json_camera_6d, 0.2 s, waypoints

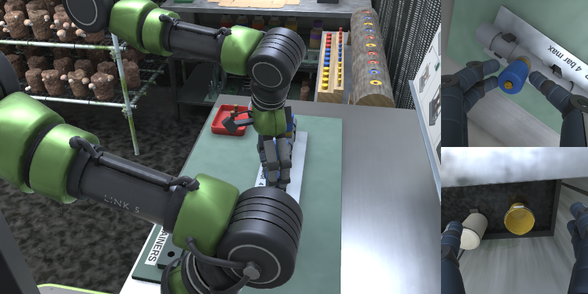R -20 261 548, 4 81 58, 98 9 -19, 126, tips 0 -75 146, 12 74 147, -12 74 147. L 97 56 780, 10 95 30, -17 -28 94, 35, tips 0 27 145, 12 -26 147, -12 -26 147. Base. Camera 617, -4 -81 -58
{"right": {"position": [-0.020, 0.261, 0.548], "rotation": [0.211, -0.576, 0.790, 0.977, 0.093, -0.194], "gripper": 0.126, "thumb": [0.000, -0.075, 0.146], "index": [0.012, 0.074, 0.147], "middle": [-0.012, 0.074, 0.147]}, "left": {"position": [0.097, 0.056, 0.780], "rotation": [-0.980, 0.146, -0.138, -0.174, -0.278, 0.945], "gripper": 0.035, "thumb": [0.000, 0.027, 0.145], "index": [0.012, -0.026, 0.147], "middle": [-0.012, -0.026, 0.147]}, "base": [0.000, 0.000, 0.000]}

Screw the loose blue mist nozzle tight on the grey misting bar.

{"right": {"position": [-0.021, 0.261, 0.548], "rotation": [0.211, -0.575, 0.790, 0.977, 0.092, -0.195], "gripper": 0.126, "thumb": [0.000, -0.075, 0.146], "index": [0.012, 0.074, 0.147], "middle": [-0.012, 0.074, 0.147]}, "left": {"position": [0.097, 0.056, 0.780], "rotation": [-0.651, 0.464, -0.601, -0.709, -0.088, 0.700], "gripper": 0.036, "thumb": [0.000, 0.026, 0.144], "index": [0.012, -0.026, 0.147], "middle": [-0.012, -0.025, 0.147]}, "base": [0.000, 0.000, 0.000]}
